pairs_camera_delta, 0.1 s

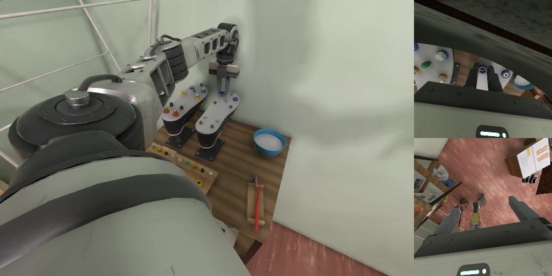R 431 283 92, 0 72 70, 53 59 -61, 110. L 66 -197 712, 0 72 70, 93 26 -26, 20. Base. Head 58 44. Camera 531, 0 -72 -70

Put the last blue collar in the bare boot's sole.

R: position x=+0 y=+0 z=+0 | L: position x=+0 y=+5 z=+5 rotation rx=+0.0 ry=+0.1 rz=+0.0 grip=-20 | base forward=+0 left=+0 turn_left=+0.0
